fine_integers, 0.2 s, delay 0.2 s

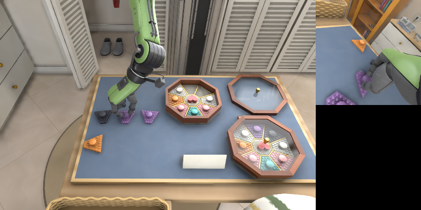R 335 -546 35, 0 4 -100, -8 -100 -5, 6, tips 15 32 124, 15 63 125, 7 44 68, -10 41 60. Base. Camera 795 -650 604, -59 29 -75, 43 90 1
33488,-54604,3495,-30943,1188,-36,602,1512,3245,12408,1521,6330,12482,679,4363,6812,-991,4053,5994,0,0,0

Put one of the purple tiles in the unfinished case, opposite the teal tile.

33370,-54512,5944,-31315,340,-176,0,1546,4336,12114,1651,5252,12175,682,4366,6393,-994,4212,5612,10,0,3
